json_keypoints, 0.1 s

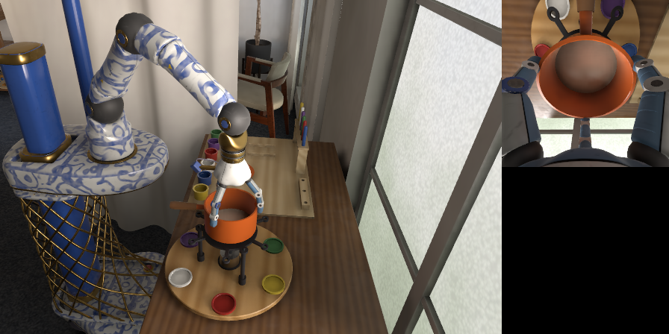R 489 -289 228, 0 0 -100, 50 87 0, 133, tips 0 -74 148, 66 37 146, -63 36 147. Base. Camera 555 -1045 840, -2 84 -54, 100 6 5
{"arm": {"points": [489.4, -289.1, 347.5, 451.1, -355.2, 227.7, 527.2, -223.1, 227.4], "thumb": [0.0, -74.5, 147.9], "index": [66.0, 37.0, 146.5], "middle": [-63.0, 36.1, 146.9]}, "base": [0.0, 0.0, 0.000]}

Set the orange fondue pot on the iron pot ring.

{"arm": {"points": [489.0, -288.4, 345.7, 453.9, -348.2, 226.0, 522.6, -228.9, 225.5], "thumb": [0.0, -24.4, 147.1], "index": [-5.7, -4.7, 128.6], "middle": [7.2, -2.5, 128.8]}}
